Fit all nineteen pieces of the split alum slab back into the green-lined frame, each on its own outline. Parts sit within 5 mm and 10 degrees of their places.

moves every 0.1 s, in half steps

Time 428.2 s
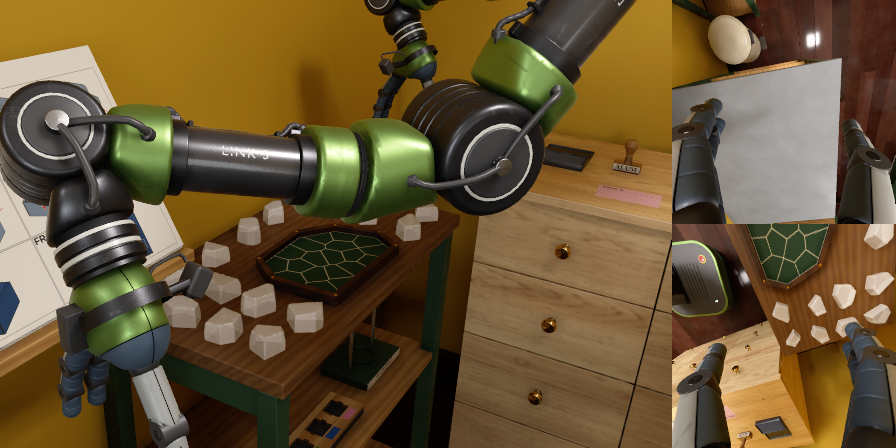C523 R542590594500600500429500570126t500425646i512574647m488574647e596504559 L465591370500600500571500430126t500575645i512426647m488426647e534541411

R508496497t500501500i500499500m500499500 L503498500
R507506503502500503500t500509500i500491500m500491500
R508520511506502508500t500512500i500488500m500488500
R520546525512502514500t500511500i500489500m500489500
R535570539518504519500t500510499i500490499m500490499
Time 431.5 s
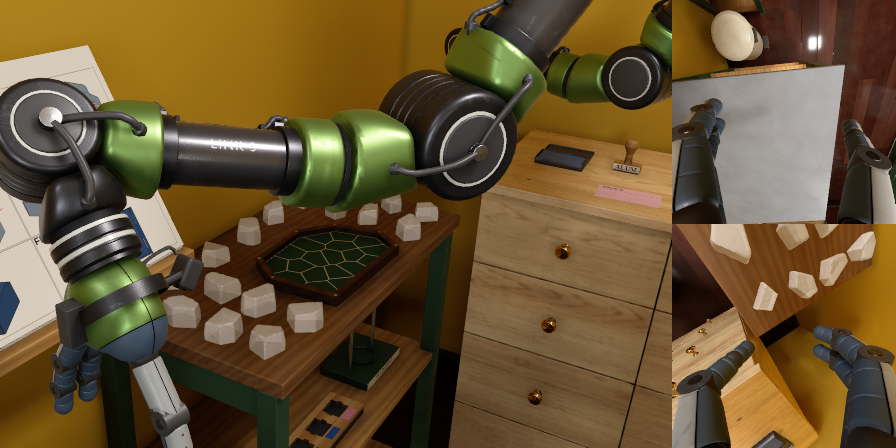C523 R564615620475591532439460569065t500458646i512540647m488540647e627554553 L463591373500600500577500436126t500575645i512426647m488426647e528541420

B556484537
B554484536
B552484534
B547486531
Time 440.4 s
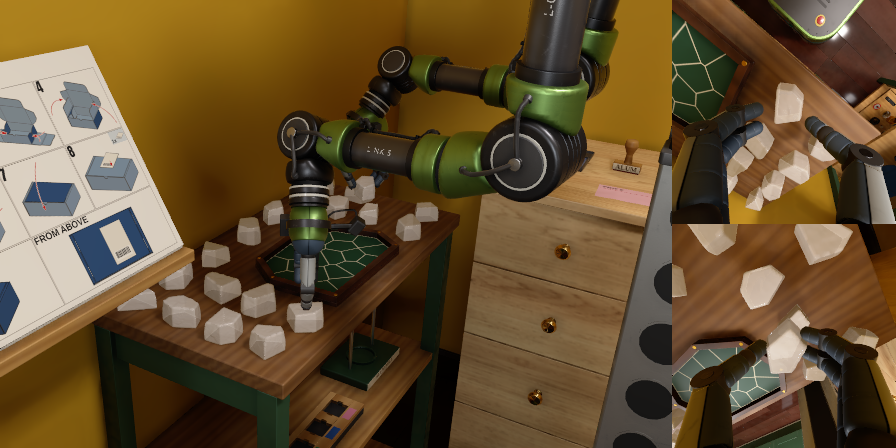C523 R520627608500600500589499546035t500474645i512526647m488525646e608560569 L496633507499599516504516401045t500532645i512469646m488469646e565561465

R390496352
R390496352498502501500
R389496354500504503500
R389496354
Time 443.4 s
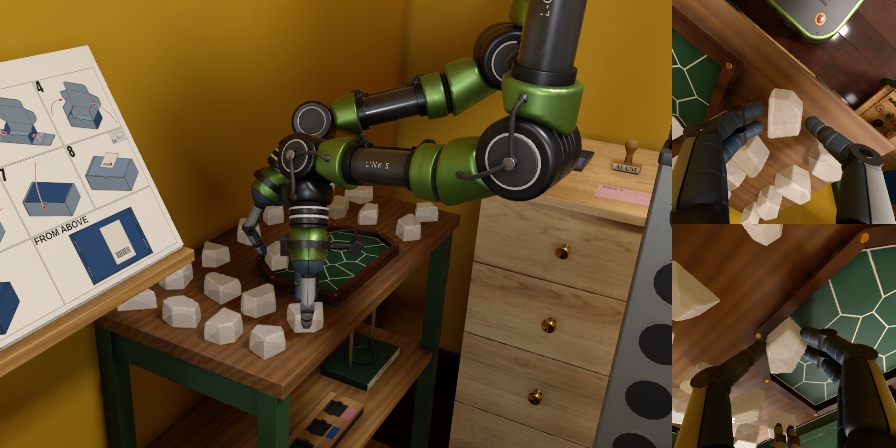C523 R481641557500600499591500542035t500473645i512526647m488525646e577551563 L497642507500599516504516401046t500532645i512469646m488469646e563561466

L503514500
hold
hold
hold
Rt500507498i500494498m500494498 L500498500t500496500i500504500m500504500
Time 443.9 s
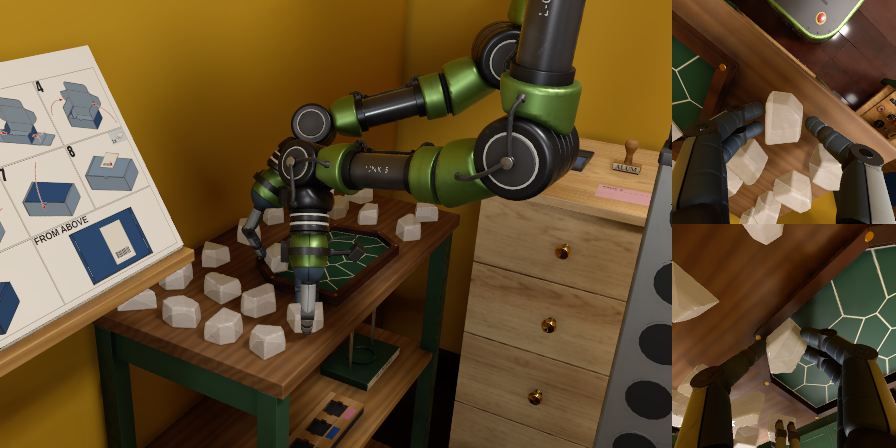C523 R481642557500600499591500542035t500473645i512526647m488525646e576551563 L497644507499599516504516401045t500532645i512469646m488469646e563561467

R502494499t500502500i500498500m500498500 Li500505500m500505500
R503486500t500499500i500501500m500501500 L500500500t500496500
R504474502t500498500i500502500m500502500 Lt500496500i500505500m500505500
R509458509500502500500t500497500i500503500m500503500 Lt500496500i500504500m500504500
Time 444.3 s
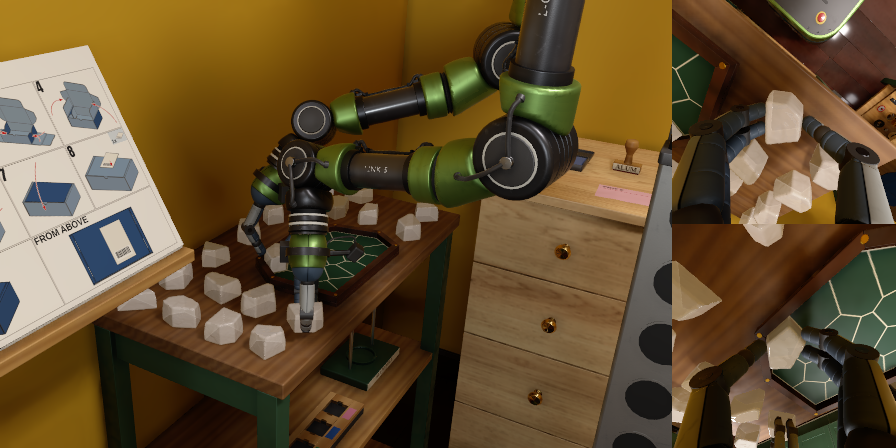C523 R481639557500600499591501542038t500472645i512527647m488527647e577552563 L496644507499599516504516401037t500528645i512474646m488474646e563561467

R513446522500504500500t500496500i500505500m500505500 Lt500501500i500501500m500499500
R526448550500510500500t500488500i500512500m500512500 Lt500497499i500502499m500502499
R541458581500514500500t500486500i500514500m500514500 L503498500t500493498i500505499m500505499
R558474616500520500500i500511500 L501494502t500490497i500507498m500508498
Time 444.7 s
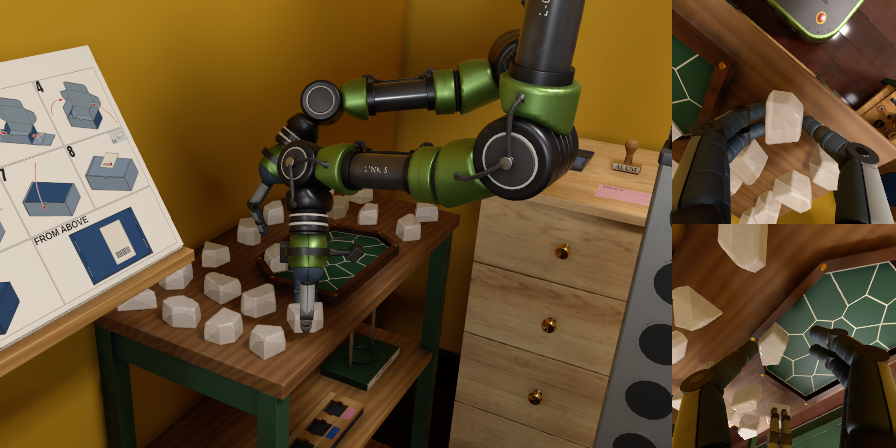C523 R485632566500600499593501537061t500460646i512538647m488538647e584554565 L496644507499599516504516401035t500527645i512475646m488475646e563561467

R571488641502524499500 L501486502t500491498
R578498655502528499500 L501472502t500491498i500507498
R582502660502528499500 L503454500500498500500
R582502660502528499500 L504436502503494500500
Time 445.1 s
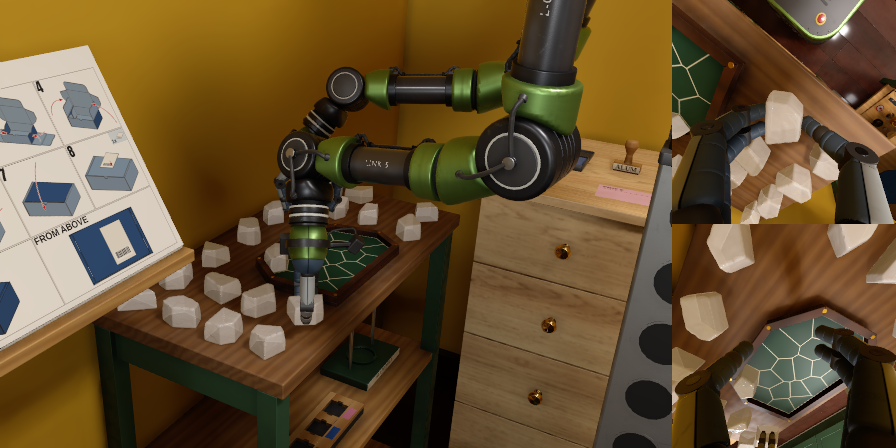C523 R497631590500600499597500523068t500457645i512542647m488542647e594557569 L496640507499599516504516401034t500526645i512475646m488475646e563561466

R582502660503528500500 L507424510506484501500
R582502660503530500500 L515428524512464504500
R581504663503530500500 L525438541519440506500
R580504661502528499500 L533458560524416510500
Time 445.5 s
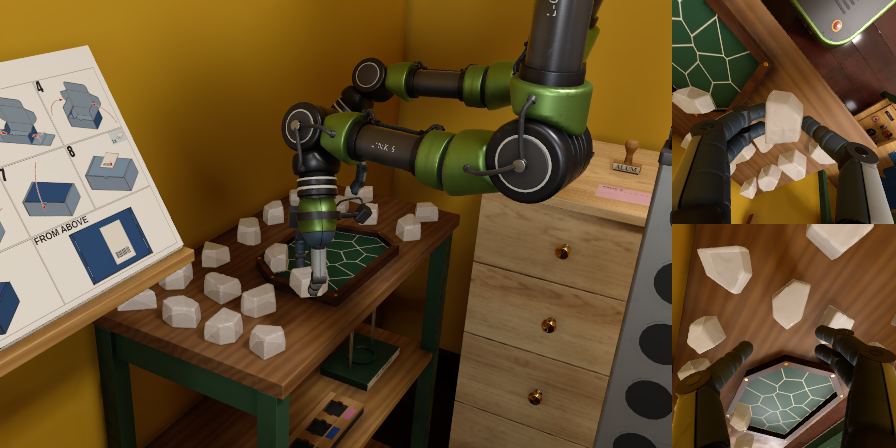C523 R509632616499600499600501507068t500456645i512542647m488542647e599558573 L498629512493597522524523406034t500526645i512475646m488475646e566561464

R579504660502528499500 L539474575524396510500
R572506643502524499500 L543488585519386506500
R561510621502522499500 L544494589511380502500
R543510585502516499500 L543498592504376495500
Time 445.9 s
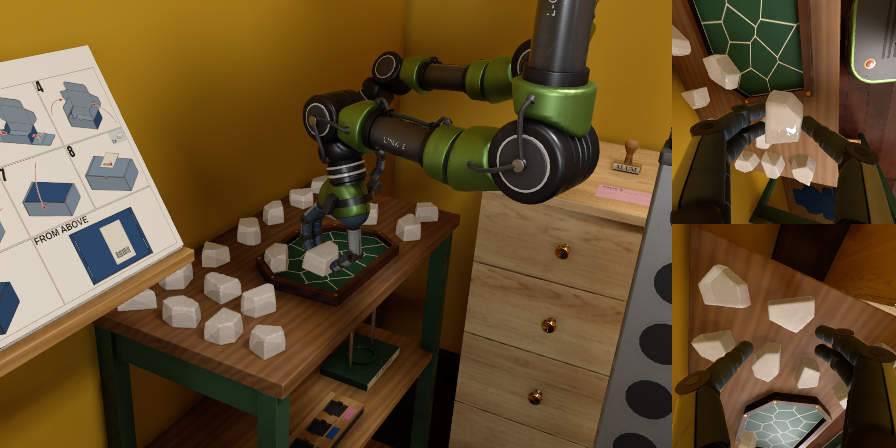C523 R520633638500600499600500494068t500456645i512542647m488542647e599557579 L504627525474594521572533439034t500526645i512475646m488475646e567560463

R527510552 L543502595498374487500
R515506524 L542504598498372480500
R507502510 L542504598497372475500
L542504598500370476500
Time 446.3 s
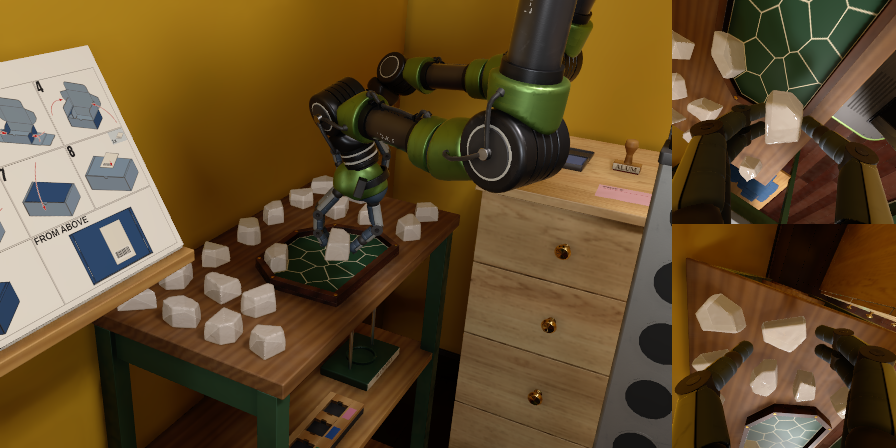C523 R523634643500600500600500491068t500456645i512542647m488542647e599557582 L510627540476597500597524500034t500526645i512475646m488475646e560561470

L540504594502374479500
L536512582504390485500
L529522568506410491500
L520536545504440495500
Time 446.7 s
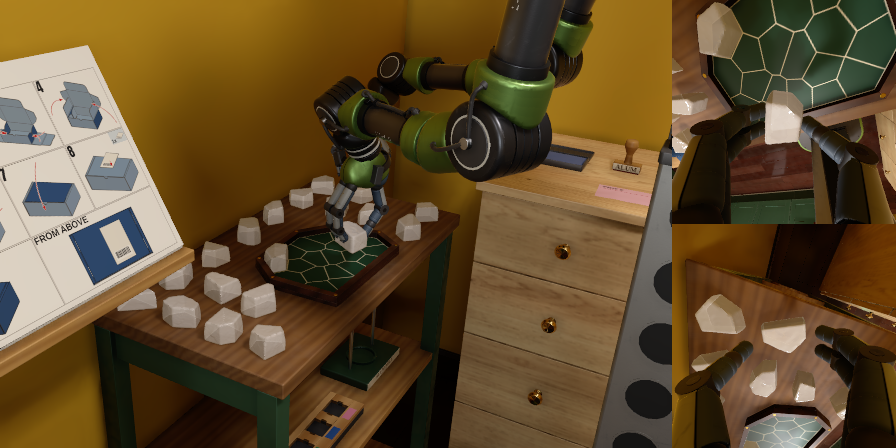C523 R523635643500600500600500491068t500456645i512542647m488542647e599557582 L516630553487599490582517555034t500526645i512475646m488475646e556560477

L511542526503464498500
L505540511
L502530503
L500518500
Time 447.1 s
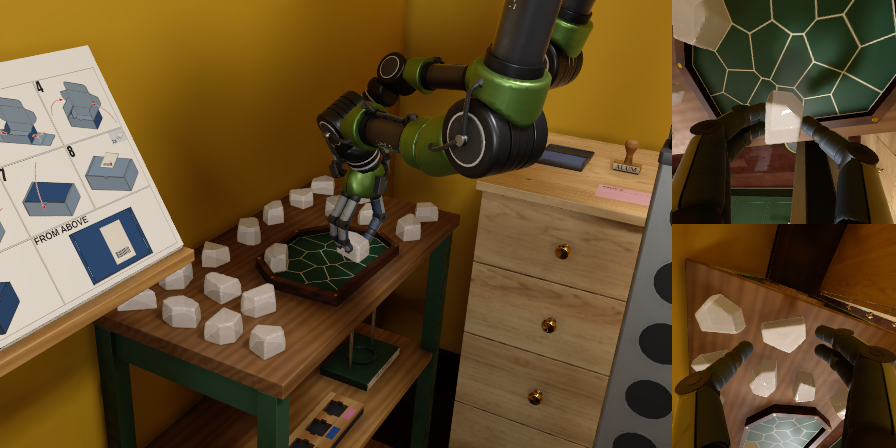C523 R523635643500600500600500491068t500456645i512542647m488542647e599557581 L517636555489599489575516564034t500526645i512475646m488475646e555560479

hold
hold
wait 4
R499498496
hold
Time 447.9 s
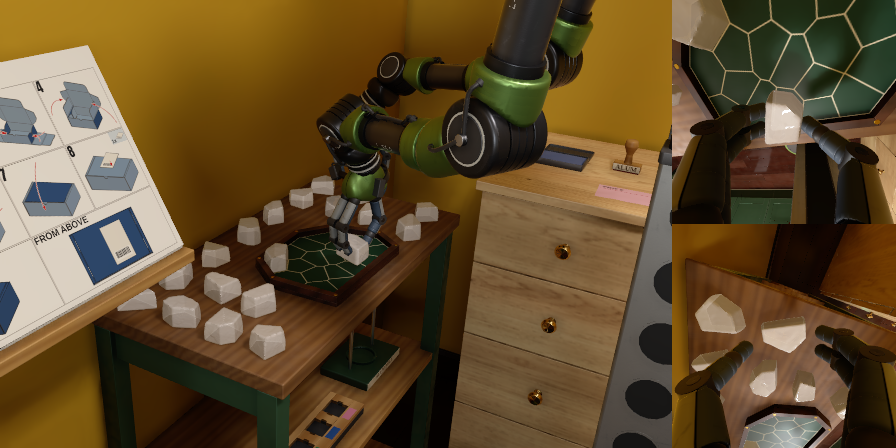C523 R523635643500600500600500491068t500456645i512542647m488542647e599557582 L517637555488599489576516564034t500526645i512475646m488475646e555560479

hold
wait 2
R502504499 L500502497501500502500
R502512499 L502506496
R502522499 L502514496
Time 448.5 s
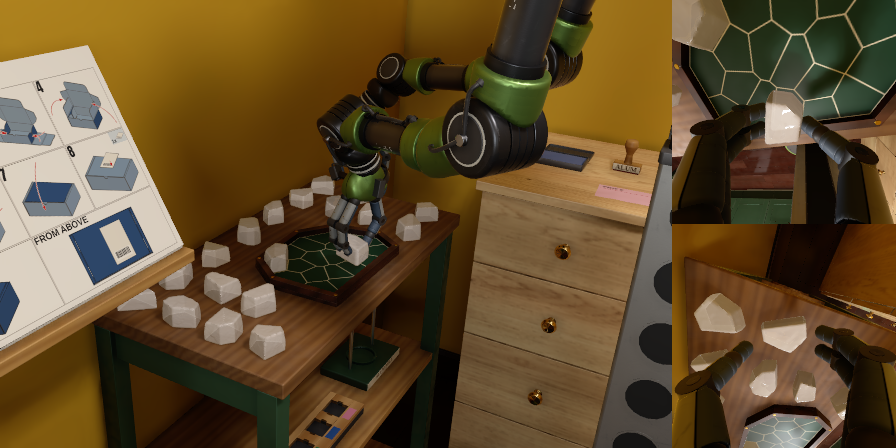C523 R523635643500600500600500491068t500456645i512542647m488542647e599557582 L517637555488599490575516564034t500526645i512475646m488475646e555560478

R502532499 L504520495501498502500
R500538500 L503522498
R500540500 L503522498
R500532500 L503516498
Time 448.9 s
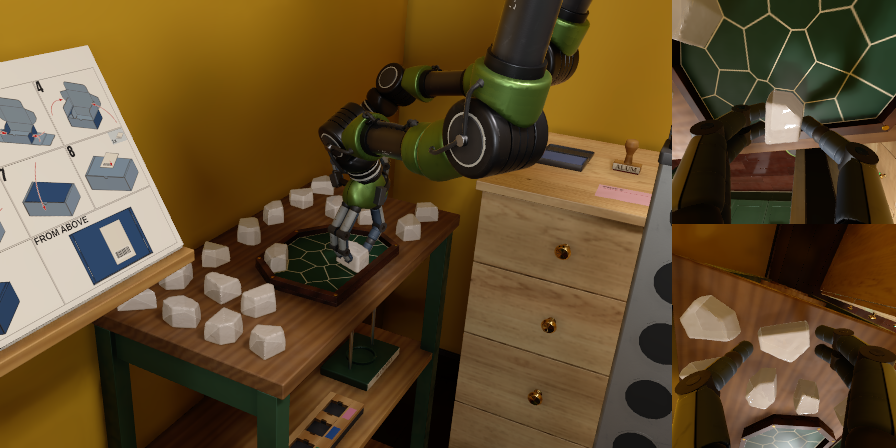C523 R522641643500600500600500491068t500456645i512542647m488542647e597556583 L517641555488599490575516564034t500526645i512475646m488475646e555560479

R502522499 L503510498
R502512499
hold
hold
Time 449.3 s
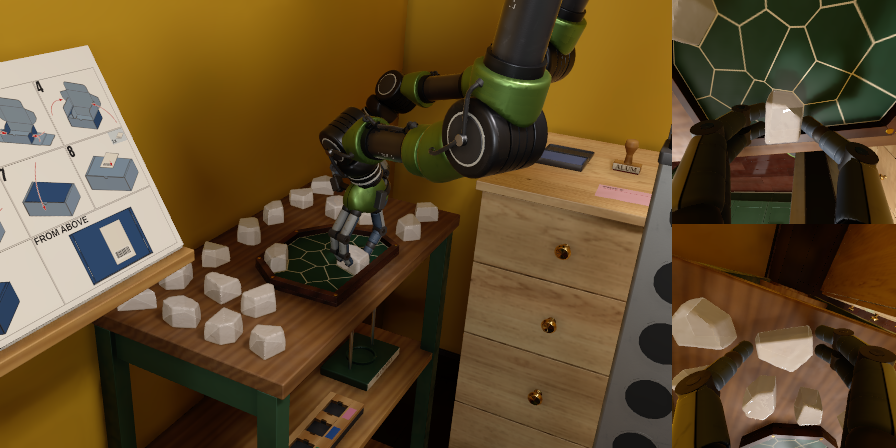C523 R523644643500600500600500491068t500456645i512542647m488542647e596556584 L517642555487599490575516564034t500526645i512475646m488475646e555560479

hold
Rt500504500i500496500m500496500 Lt500494499i500505499m500506499
R500498497501498502500t500505500i500495500m500495500 L500496497t500498500i500502500m500502500
Rt500505500 L500484497t500501500i500499500m500499500
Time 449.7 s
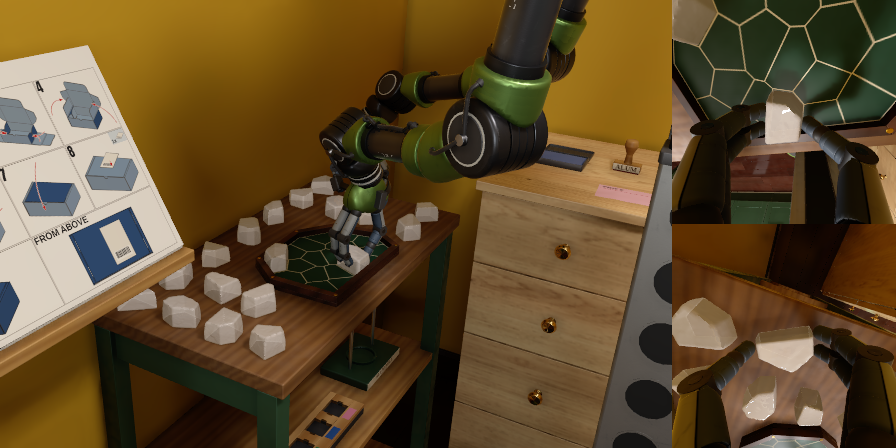C523 R522644643500600500600500491062t500460646i512539647m488539647e596556584 L517642555487599490575516564035t500527645i512475646m488474647e555560479

Rt500505500i500495500m500495500 L499472498t500502500i500498500m500498500
R503498498t500501500i500495500m500499500 L492452496500498500500t500503500i500496500m500496500
Rt500503500i500498500m500498500 L481440491503494500500i500497500m500497500
Rt500507499i500496499m500495499 L453442479505484504500i500497500m500497500
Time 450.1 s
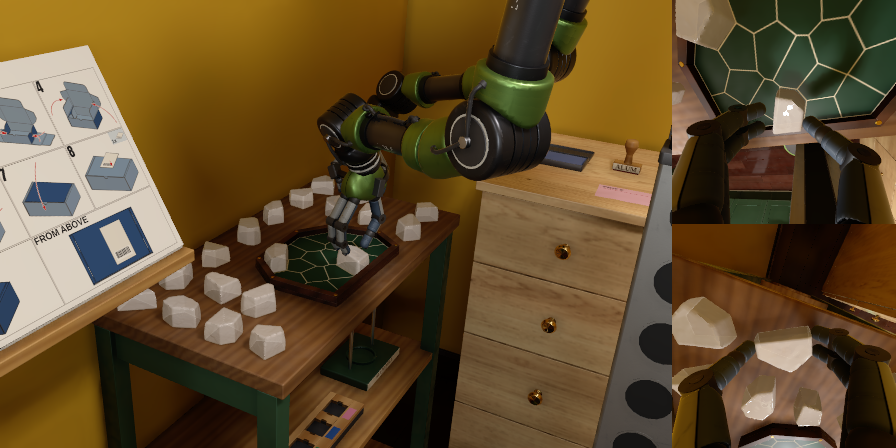C523 R523644643499600500600501492060t500460646i512537647m488538647e597556584 L516635554487599491574516566041t500530645i512472646m488471647e556560477

R502496499t500512498i500494499m500492499 L420452466507474507500i500498500
R500490497t500511498i500493499 L380470453511462512500t500501500
R500480497t500511498i500492499m500492499 L353484442510452515500i500499500m500499500
R500460497i500491499m500491499 L336496435511446519500t500501500
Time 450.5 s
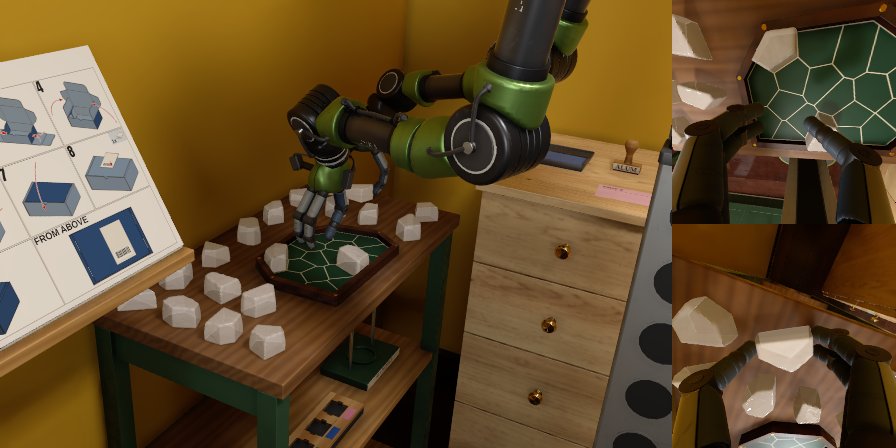C523 R523643643499600500600501492058t500462645i512537647m488538647e597556584 L497630547484598493558515580044t500531645i512470646m488470647e555560475

R501442494500498500500t500510499 L329502432509444520500
R497428482500488500500 L326504432509444523500
R494424460500474500500 L325504430509444523500
R487438423502448499500 L324504431506444523500
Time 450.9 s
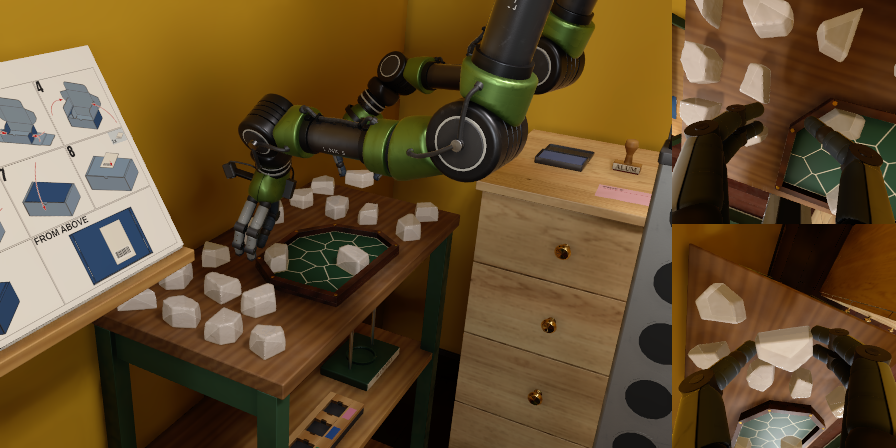C523 R522632640499600501600501500058t500462645i512537647m488537647e600557580 L469631537475597492529515595044t500531645i512470646m488470647e549559476

R482456388502422499500 L325504433505444524500
R475476354500398497500 L325504433502444523500
R469486336499384498500 L329504435500444524500
R468494324497376500500 L345506441499450523500
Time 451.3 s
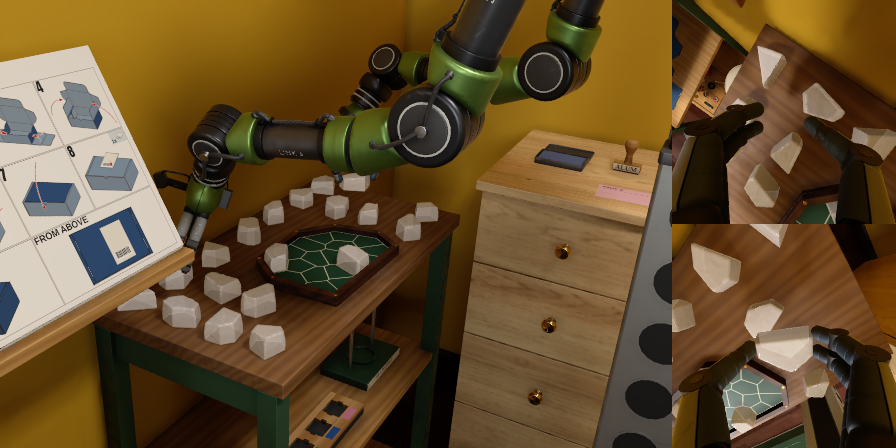C523 R518628618500600502586499551058t500462645i512537647m488537647e602558575 L441632526468593484497516599044t500531645i512470646m488470647e537556480

R467498320497372500500 L369510451498458521500
R467498320497372500500 L407510466498470514500
R467498320497372500500 L442510477499480508500
R468498317497372500500 L473506490499490506500
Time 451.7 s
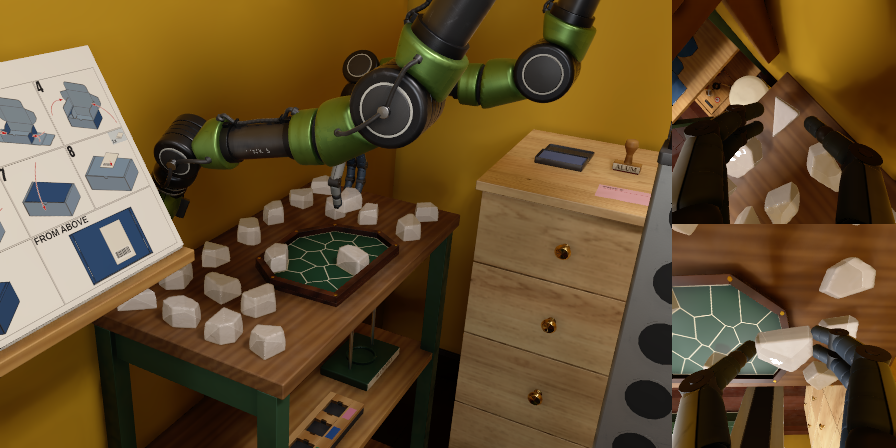C523 R512628590500600502533499594058t500462645i512537647m488537647e598558572 L426634521465591478479516596044t500531645i512470646m488470647e525551483

R468498317497370500500 L489502495
R468498317497370500500
R469498318499372498500
R469500318499374498500
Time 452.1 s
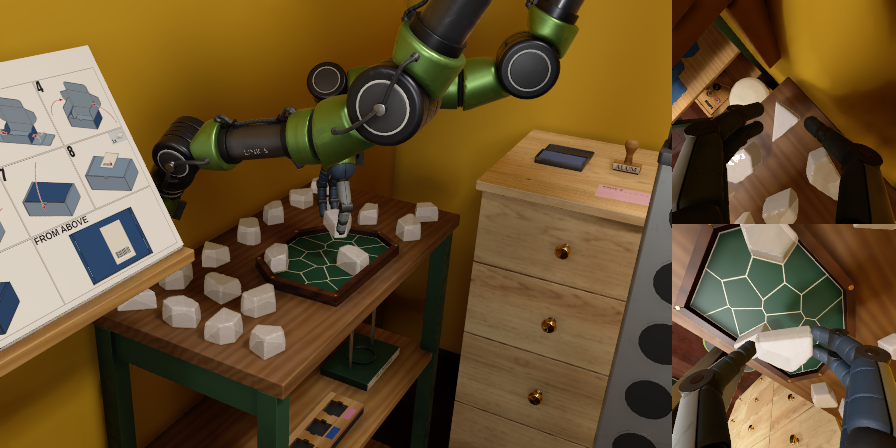C523 R507628561499600501464498593058t500462645i512537647m488537647e587555567 L425634520464590477478516596044t500531645i512470646m488470647e524551484

R469500326499378498500
R474508346499392498500
R481520376499414498500
R489532419499442498500
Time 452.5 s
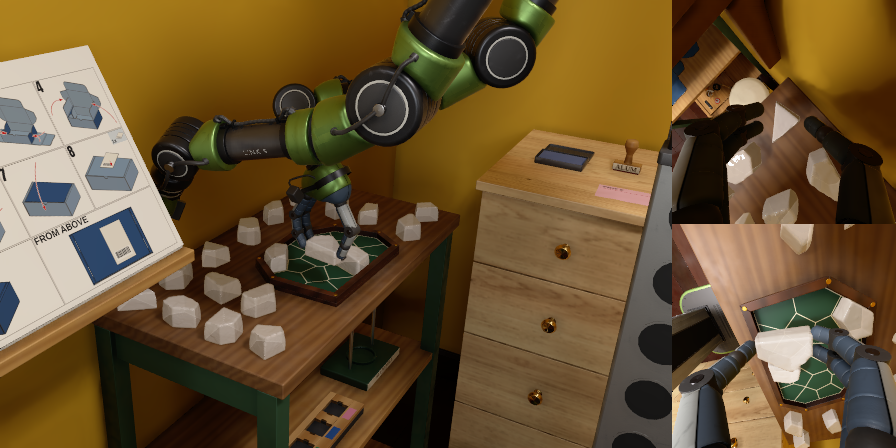C523 R502631537500600501419499558058t500462645i512537647m488537647e572549558 L425634520464590477478516596044t500531645i512470646m488470647e524551484

R495540455497466500500
R501536480
R503528493
R502516499
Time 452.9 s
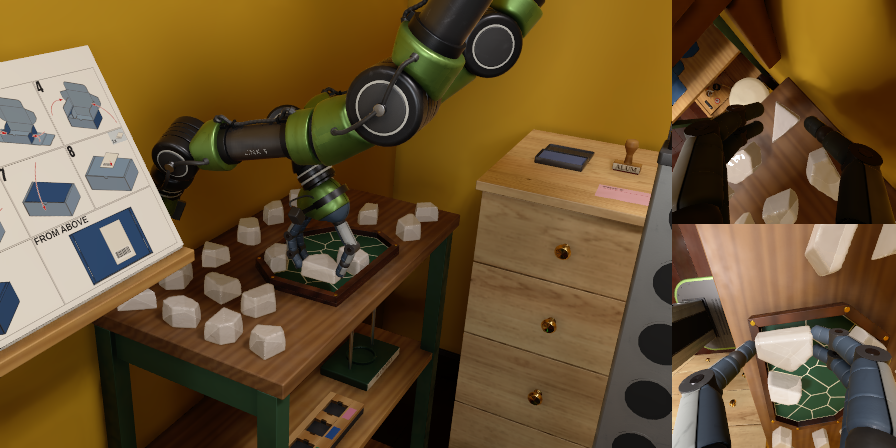C523 R502636533500600500413500549058t500462645i512537647m488537647e565544554 L425634520464590477478516596044t500531645i512470646m488470647e524551484

hold
hold
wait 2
R504498502
hold
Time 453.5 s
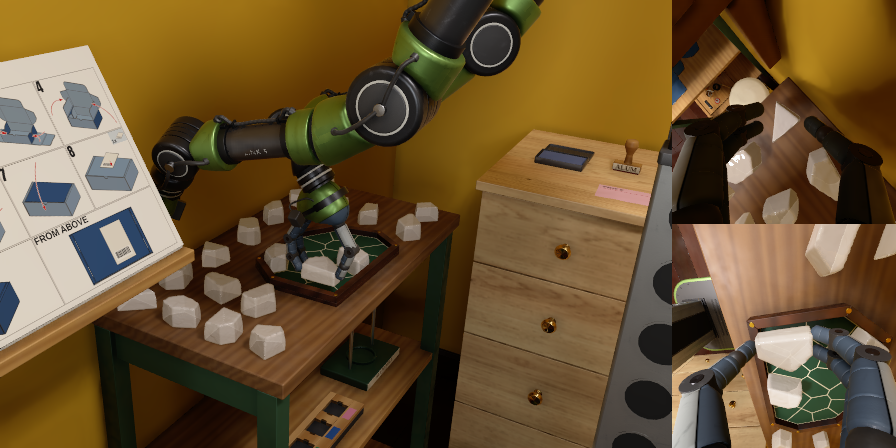C523 R502637533500600500413500549058t500462645i512537647m488537647e564543554 L425634520464590477478516596044t500531645i512470646m488470647e524551484

R506498505 L504496502
hold
R505498504
hold
hold
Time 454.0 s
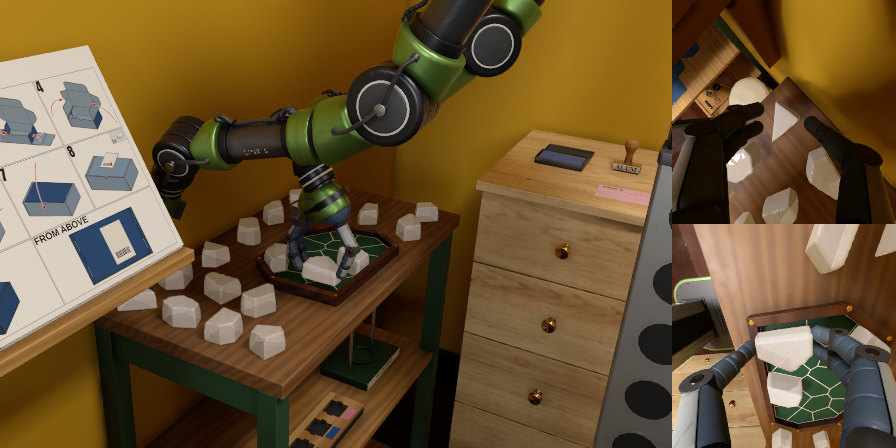C523 R502637534500600500413500549058t500462645i512537647m488537647e564544554 L425634520464590477478516596044t500531645i512470646m488470647e524551484

R503500500 L503504500
R501504502 L503512500
R500510500500502500500 L503526500500498500500
R500516500 L504538499
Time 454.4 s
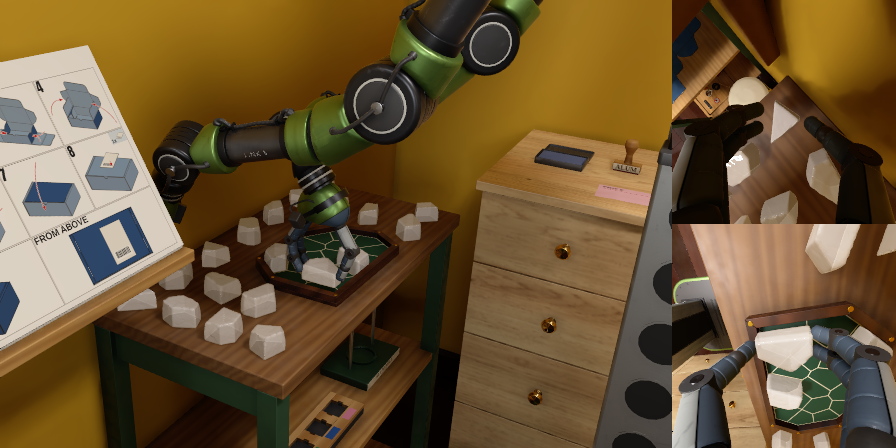C523 R502638534500600500413500550058t500462645i512537647m488537647e563543554 L425637520464590477477516596044t500531645i512470646m488470647e523550484

R499520498 L504548499
R502520499 L504548499
R503516498 L503538500
R504510499 L504528499
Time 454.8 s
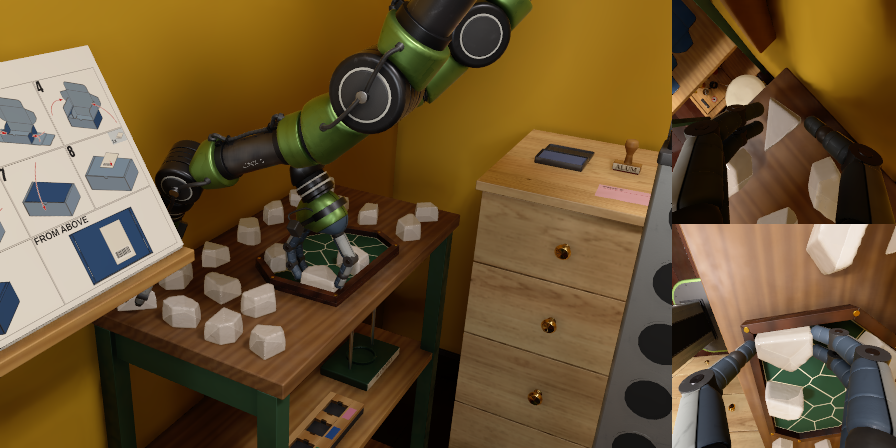C523 R502642533500600500414500550058t500462645i512537647m488537647e559540553 L425644520464590477477516596044t500531645i512470646m488470647e519547486

hold
hold
hold
hold
hold
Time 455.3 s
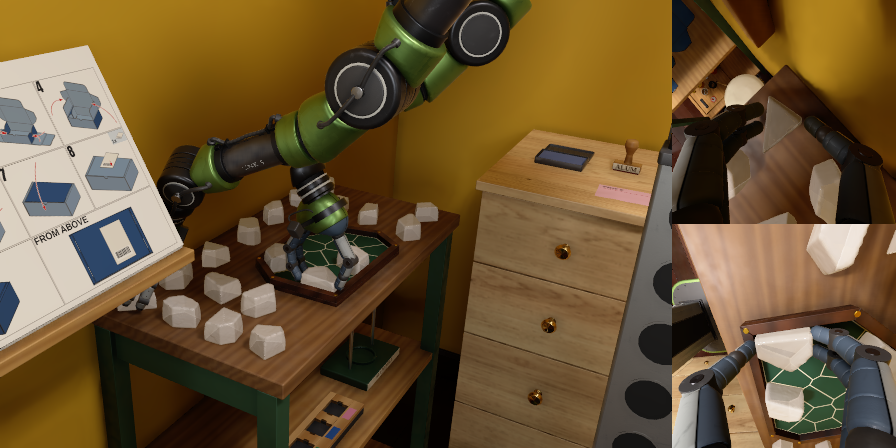C523 R502642533500600500414500550058t500462645i512537646m488537647e559539553 L426646520464590477477516596044t500531645i512470646m488470647e517546487

Rt500505500i500496500m500496500 L501498502t500496500i500505500m500505500
R504496499t500501500i500500501m500500501
R504488499t500498500i500502500m500502500 L500498500t500496500m500505500
R504474502t500497500i500503500m500503500 Lt500496500i500505500m500505500
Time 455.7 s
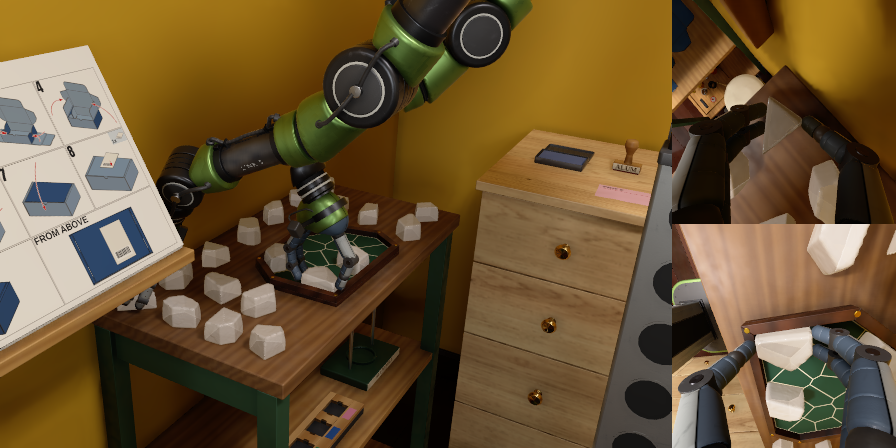C523 R502641533500600500414500550061t500460645i512538647m488539647e559540553 L425646520464590477477516596037t500528645i512474647m488474647e517546487

R505456511502496503500t500496500i500504500m500504500 Lt500501500i500501500m500505500
R510442527504492509500t500496500i500504500m500504500 Lt500498500i500502500m500502500
R517438559507480520500 Lt500494499i500504499m500504499
R526444592509468530500i500502500 L504496499t500489497i500507498m500505498
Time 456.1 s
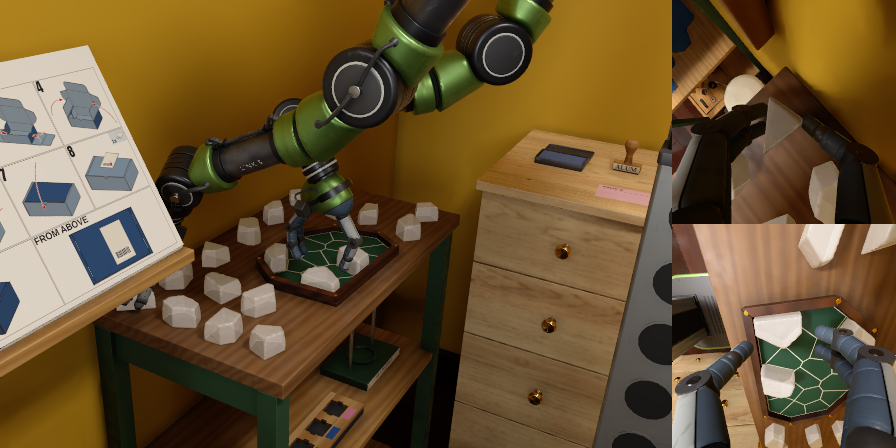C523 R502633538494600502411493545068t500457645i512542647m488542647e569547556 L425646520464590477477516596035t500527645i512475647m488475647e516546487

R537458631511456536500 L503488500m500506498
R541470657512448538500 L503478500t500490497i500508498m500508498
R545480674513446532500 L504456502
R547488680513444522500 L508438501498504501500
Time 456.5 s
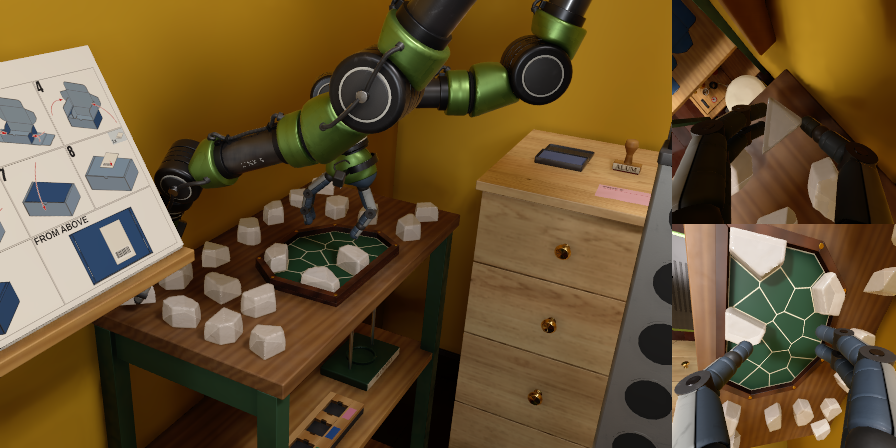C523 R507628562473596503405473519069t500456645i512542647m488543647e590556562 L425642520464590477477516596034t500526645i512475646m488475647e519547486

R548492682513446508500 L520426503498514501500
R551496682512446496500 L532424504497532500500
R551500682511446485500 L550438508493558497500
R551504679510446473500 L568456513489586498500
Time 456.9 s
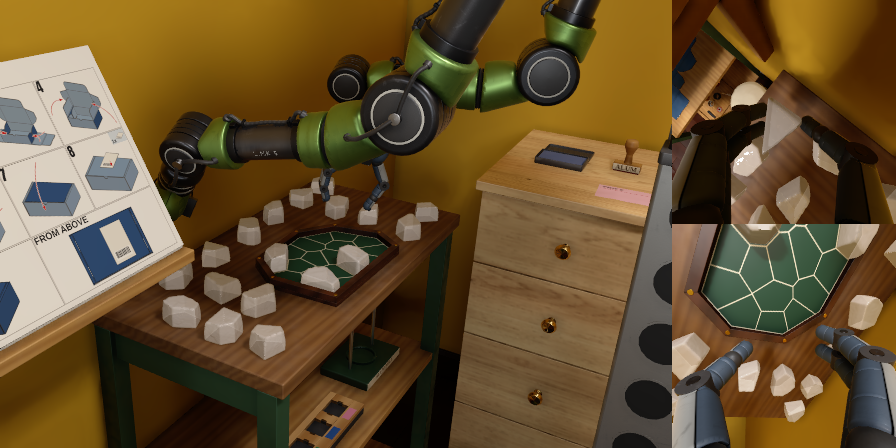C523 R515628591474597500404474489069t500456645i512542647m488543647e596558567 L430631521460590482497518598034t500526645i512475646m488475647e528553482

R547506670509450464500 L579474518486608498500
R542506656507454458500 L586486520486622500500
R535504622505464462500 L586492520487630502500
R527504589505474469500 L586496520488634504500
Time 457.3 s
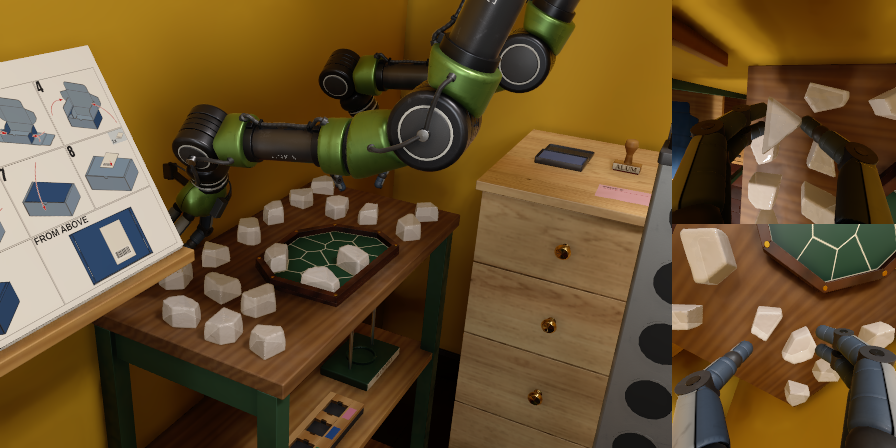C523 R521629614494600499406494465069t500456645i512542647m488543647e587555575 L443629525455589503557526578034t500526645i512475646m488475647e536556478

R517502552503484480500 L583496517491636504500
L583496517493636505500
L579496515493636505500
L576498514496636505500
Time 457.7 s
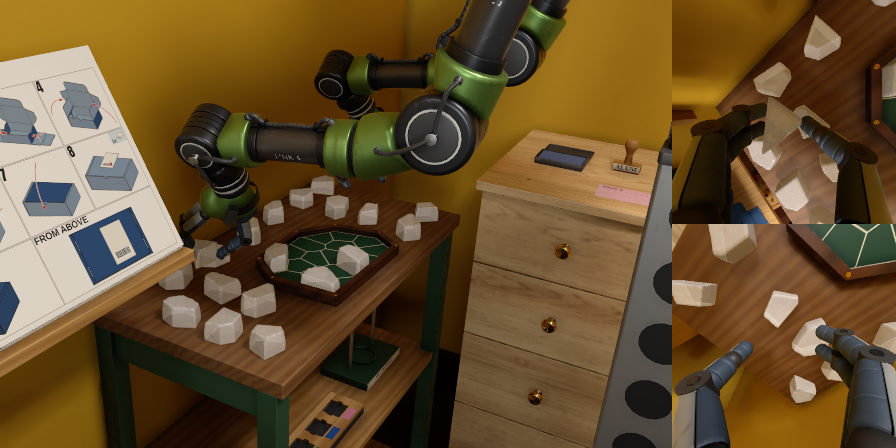C523 R523629619500600500408500461069t500456645i512542647m488543647e584553578 L456628528464588531593531518034t500526645i512475646m488475647e539557476

L572498515498636504500
L570500516500636503500
R502498499 L568498516500636503500
R502498499 L568498516501636502500
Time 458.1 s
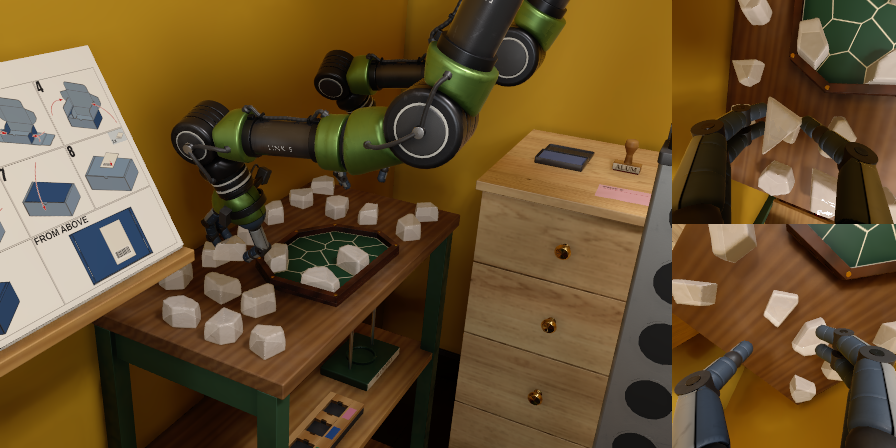C523 R523629619500600500408500461069t500456645i512542647m488543647e583553578 L467628531492588547580534450034t500526645i512475646m488475647e535556479

L566496514501638502500
L566498517502638499500
L564498518502638499500
L564498518500638497500
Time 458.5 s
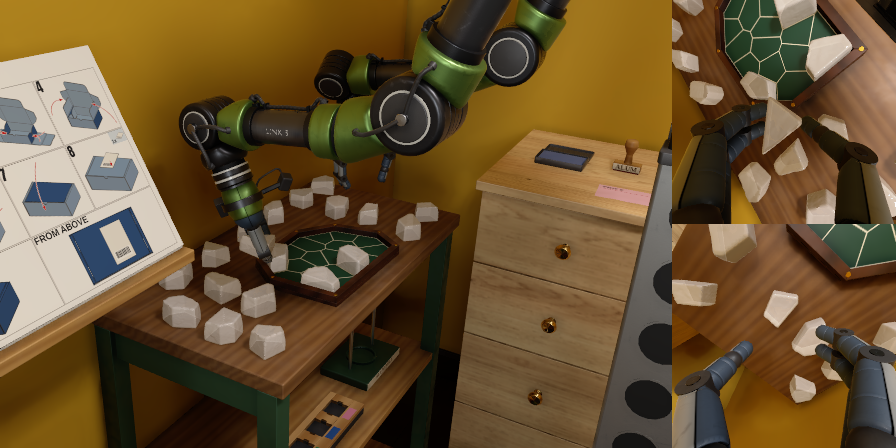C523 R523629619500600500408500461069t500456645i512542647m488543647e584553578 L478628534527587540524535409034t500526645i512475646m488475647e532554484

L564498518500638500500
L564498518499638498500
L563496519499638498500
L564496521499638498500
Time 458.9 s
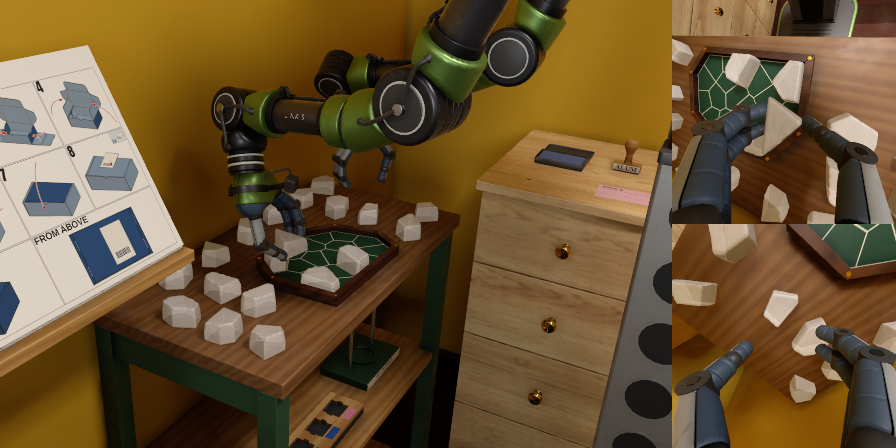C523 R523629619500600500408500461069t500456645i512542647m488543647e584553578 L488628537548587510455534418034t500526645i512475646m488475647e533553490

L566498520499638498500
L567498519500638500500
L566498517498636501500
L566500517498636501500
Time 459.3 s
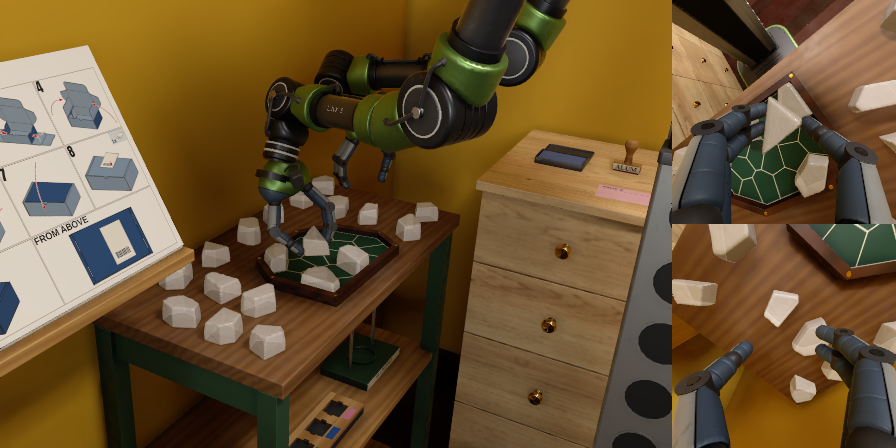C523 R523629619500600500408500461069t500456645i512542647m488543647e584553578 L499628539542587474410534471034t500526645i512475646m488475647e542555492

L565502515498632501500
L562504515500626500500
L551512510500606500500
L539518507500582500500
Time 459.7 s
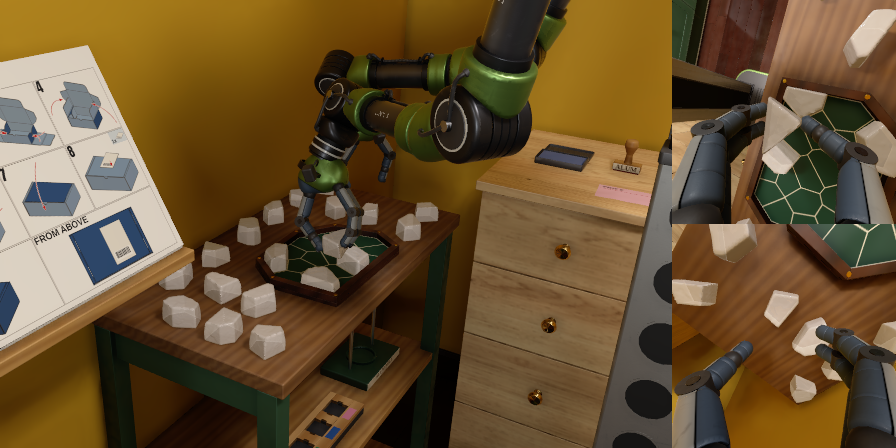C523 R523629619500600500408500461069t500456645i512542647m488543647e583553578 L507629541516587453412534533034t500526645i512475646m488475647e552558487

L524522503500550500500
L513520501500526500500
L506514501
hold
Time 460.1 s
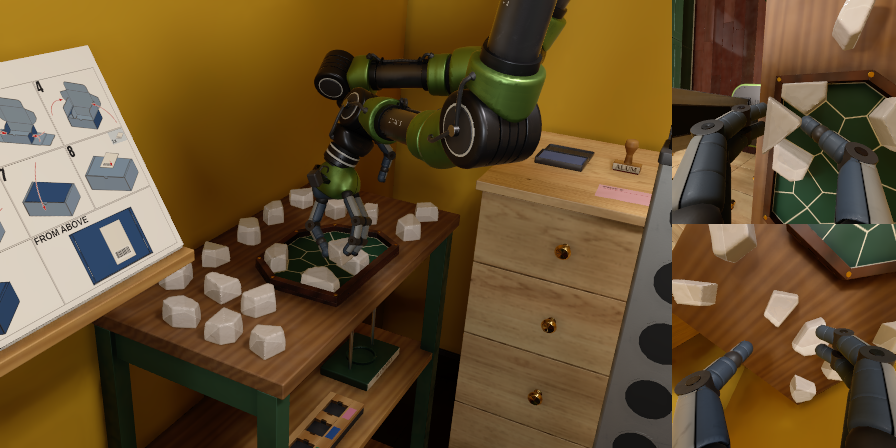C523 R523629619500600500408500461069t500456645i512542647m488543647e583553578 L509633541508587451418534547034t500526645i512475646m488475647e555559484

hold
L502500499502500499500
hold
L500498497
hold
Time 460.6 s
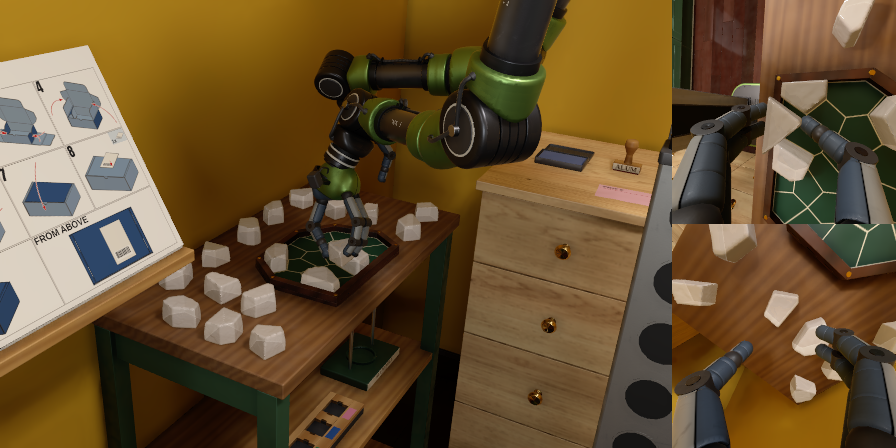C523 R523629619500600500408500461069t500456645i512542647m488543647e583553578 L509633542508587451419534547034t500526645i512475646m488475647e555559484

hold
hold
R499498496 L500500497
L499500496
hold
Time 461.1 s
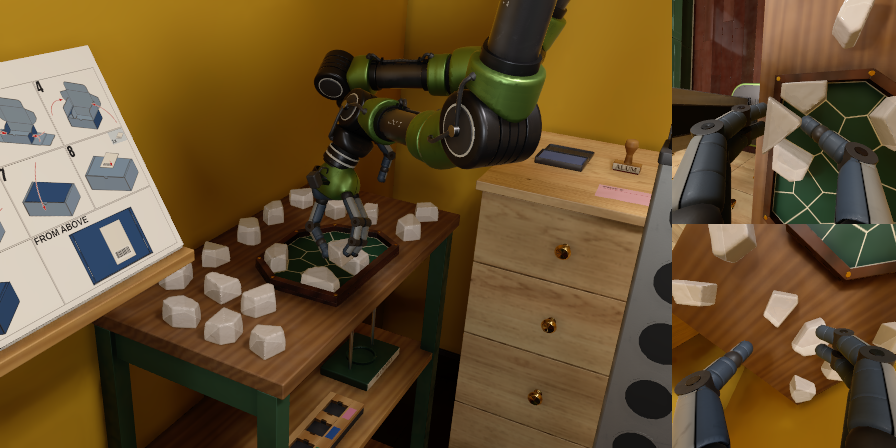C523 R523629619500600500408500461069t500456645i512542647m488543647e583553578 L509633541508587451419534547034t500526645i512475646m488475647e555559484

hold
hold
L502502499
L502508499498498501500
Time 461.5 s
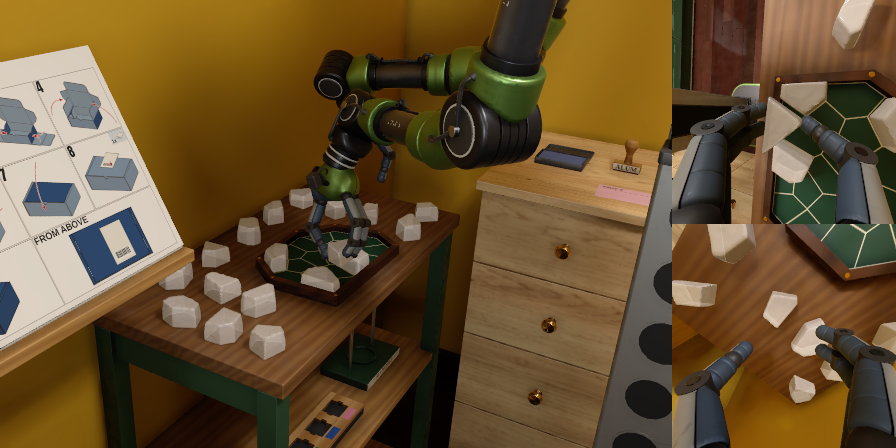C523 R523629619500600500408500461069t500456645i512542647m488543647e583553578 L509633541508587451419534547034t500526645i512475646m488475647e555559484

L502518499
L502528499
L502536499
L502538499
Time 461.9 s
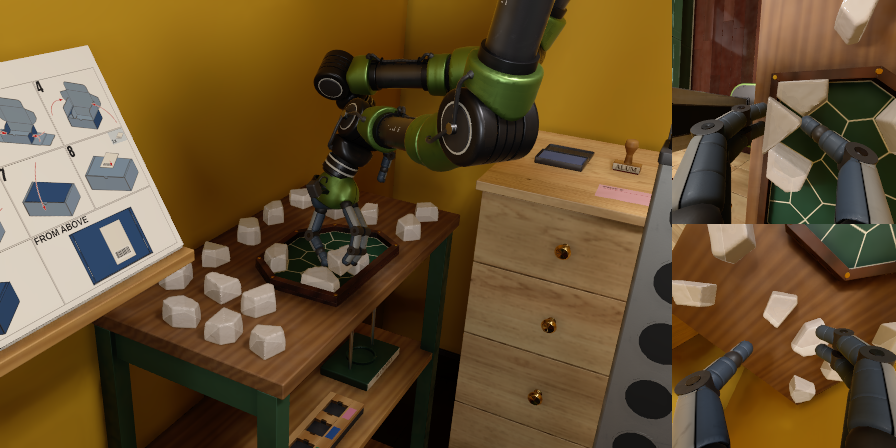C523 R523629619500600500408500461069t500456645i512542647m488543647e583553578 L509638541508586450418534546034t500526645i512475646m488475647e554558485

L502534499
L502526499
L502518499
L502510499
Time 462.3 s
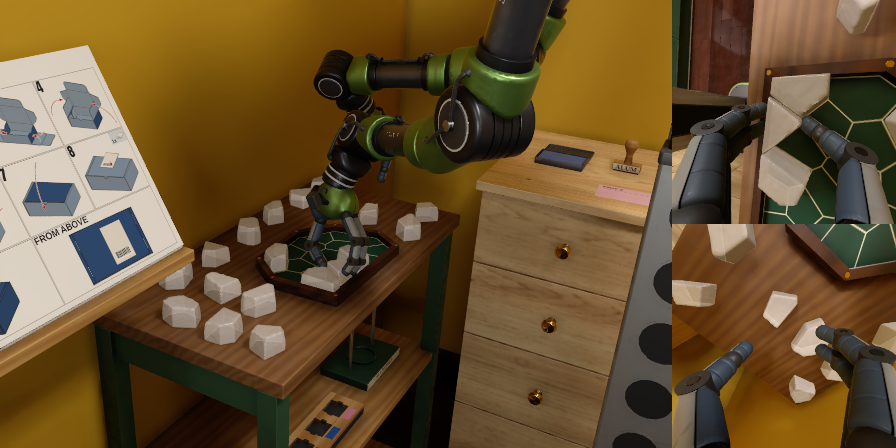C523 R523629619500600500408500461069t500456645i512542647m488543647e583553578 L509642541508587451418534546034t500526645i512475646m488475647e553558487

L502504499
hold
hold
hold
R509500489500500503500t500505500i500495500m500492500 L503500498t500496499i500504499m500504499
